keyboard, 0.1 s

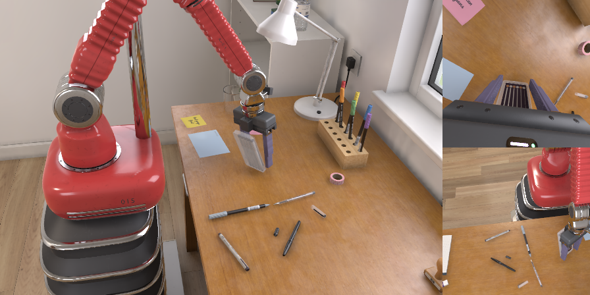R 126 811 1127, 14 99 -2, 70 -11 -71, 74. Camera 1589, 1 56 83, 100 -1 0

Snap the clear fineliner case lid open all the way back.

> f2 s1 k2 j2 x10
